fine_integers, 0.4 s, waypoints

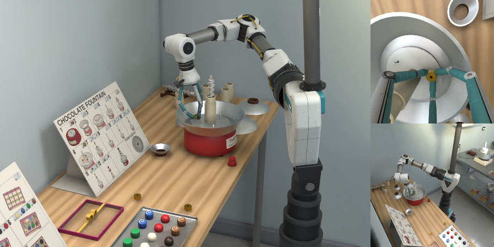R 386 -325 126, -19 1 -98, 42 -90 -9, 19, tips 0 -17 198, 14 5 198, -13 9 199. Base. Camera 481 1831 1078, -2 -91 -42, -100 2 0
38595,-32455,12625,-30000,-6750,2821,1892,0,-1728,19811,1350,516,19824,-1294,915,19857,0,0,0

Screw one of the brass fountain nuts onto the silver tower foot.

38504,-32502,12698,-29386,6360,2151,435,0,-1036,19611,-167,222,19429,-117,-194,19361,-1,-6,1
